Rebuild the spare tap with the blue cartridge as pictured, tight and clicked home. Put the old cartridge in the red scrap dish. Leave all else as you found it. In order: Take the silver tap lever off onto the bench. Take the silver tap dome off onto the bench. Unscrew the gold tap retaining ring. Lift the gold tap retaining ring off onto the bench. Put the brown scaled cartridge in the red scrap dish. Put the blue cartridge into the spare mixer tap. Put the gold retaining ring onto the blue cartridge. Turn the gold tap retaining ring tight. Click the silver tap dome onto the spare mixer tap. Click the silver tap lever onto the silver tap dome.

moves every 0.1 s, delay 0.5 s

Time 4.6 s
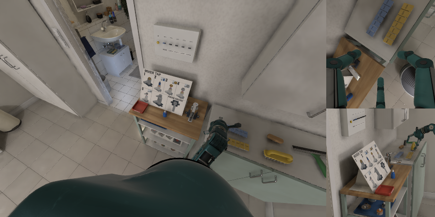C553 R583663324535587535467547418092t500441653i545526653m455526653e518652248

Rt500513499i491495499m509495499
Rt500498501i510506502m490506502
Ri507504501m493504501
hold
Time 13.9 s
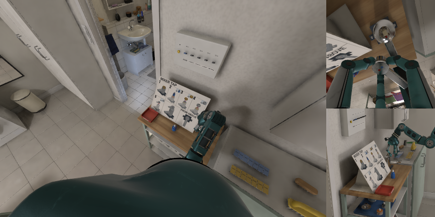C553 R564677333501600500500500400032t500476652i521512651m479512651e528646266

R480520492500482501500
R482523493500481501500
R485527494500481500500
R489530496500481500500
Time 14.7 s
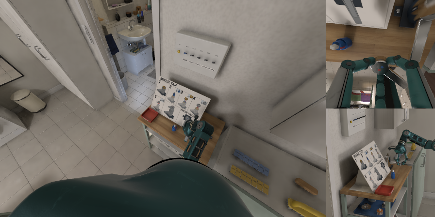C553 R544690325500600500554500416032t500476652i521512651m479512651e519650256

R500509499i463477471
Ri463477471m537478472
R500500500i463477471
Ri463477471m537478471
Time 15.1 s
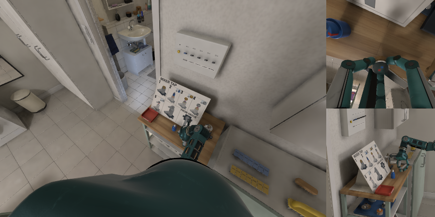C553 R541703324501600500573500432032t500476652i521512651m479512651e519650256

Ri463477471m537478471
Ri463477471m537478471
Ri463477471m537478471
R500500501i463477471m537478471
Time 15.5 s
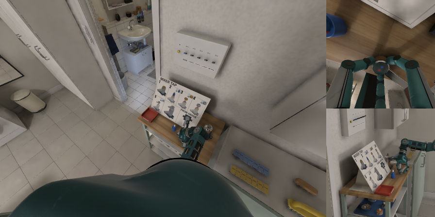C553 R541708324500600500575500434032t500476652i521512651m479512651e519650256

Ri463477471m537477471
Ri463476471m537477471
Ri463476471m537477471
Ri463476471m537477471
Rt500526487i470481481m529482481
Rt500509496i489493495m511493495
Rt500499500i500500501m500500501
Rt500499500i501500500m499500500
Rt500499500i501501500m499501500
Rt500499499i501501499m499501499
Rt500495500i504502500m495503500
Rt500487500i511506500m489507500
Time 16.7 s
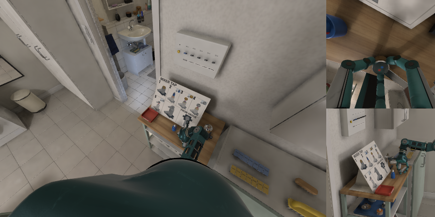C553 R541708324500600500575500434034t500475652i522513652m478512652e519650256

Rt500484501i514508501m486508501
hold
hold
Ri502501500
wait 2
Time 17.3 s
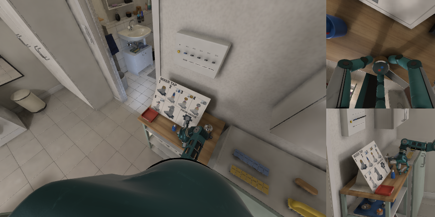C553 R541708324501600500575500434048t500467652i528516652m472516652e519650256

R500499500
R500498500
R500497500
R500495500
R500491500
R500483500
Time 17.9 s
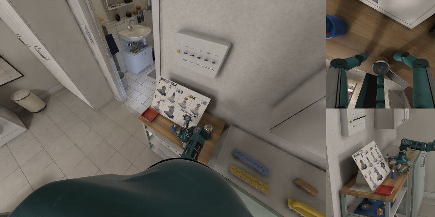C553 R541708324500600500575500434072t500456653i538522653m462522653e519650256

R500477500501500500500
R500479500504500498500
R501484499508500495500
R504486500513500493500
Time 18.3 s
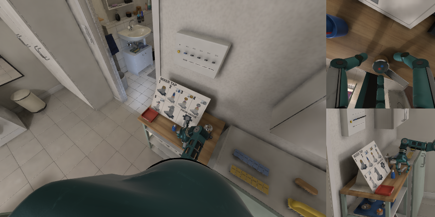C553 R541706324500600500575500434072t500456653i538522653m462522653e519650256

R506485501515501492500
R509484502516502492500
R513485503516502492500
R517486505516502492500
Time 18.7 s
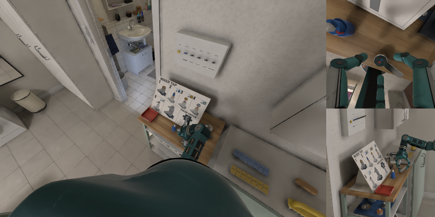C553 R541698324502600503575501434072t500456653i538522653m462522653e518650255

R521485507516503492500
R527484510515504494500
R534483512512505496500
R539482515503505501500
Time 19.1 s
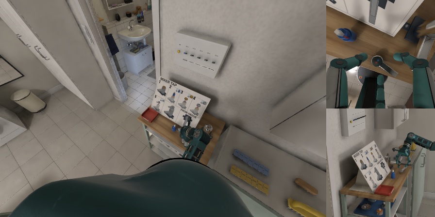C553 R544691325513596524575506434072t500456653i538522653m462522653e514652247

R539482516494504506500
R534484515489504508500
R528488512486503509500
R523490510484502510500
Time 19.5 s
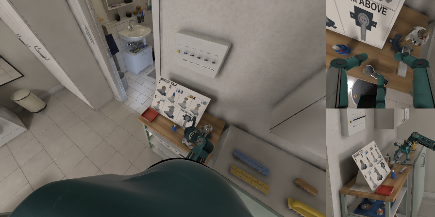C553 R553684329524586545573514433072t500456653i538522653m462522653e511653242

R520490509484502510500
R519492508484502509500
R518494508484502508500
R515498507486501508500
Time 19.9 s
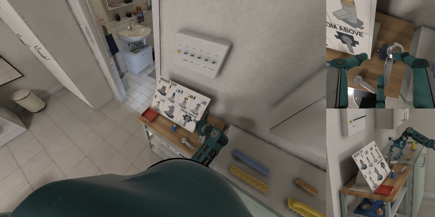C553 R569677335522589540567516428072t500456653i538522653m462522653e524649255

R511504505489501506500
R506517502494500503500
R501529501
R499530500
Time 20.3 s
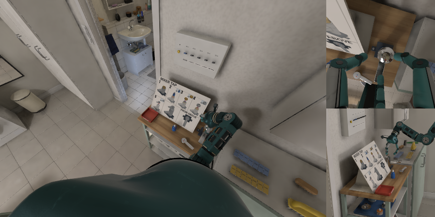C553 R578673338509598517563507423072t500456653i538522653m462522653e540639271

R499522500
R500512500
hold
R500501500
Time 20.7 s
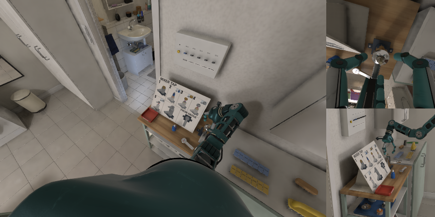C553 R583676340500600500562500422072t500456653i538522653m462522653e548630279

hold
Rt500503500i497498500m503498500
Rt500505500i495497500m505497500
Rt500505500
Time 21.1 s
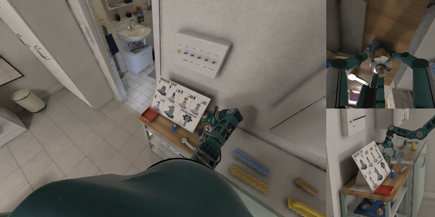C553 R583686340500600500562500422072t500456653i538522653m462522653e548631279

Rt500505500i495497500m505497500
Rt500505500i495497500m505497500
Rt500505500i495497500m505497500
Rt500505500i495497500m505497500
Rt500505500i499500500m501500500
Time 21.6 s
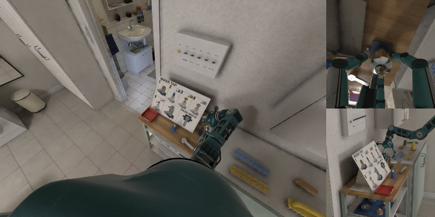C553 R583686340500600500562500422067t500458653i536521653m464521653e548631279

R500500500t500506498i491495497m508495497
Rt500519492i474485488m525485488
Rt500531485i461477476m539478476
Rt500534482i458476471m542476471
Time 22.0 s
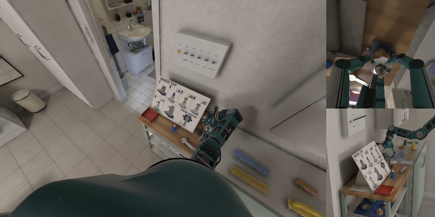C553 R583686340500600500562500422054t500465653i531518653m469518653e548631279

Ri458476471
R500495500t500533483
R500490500
R500482499
R500476499
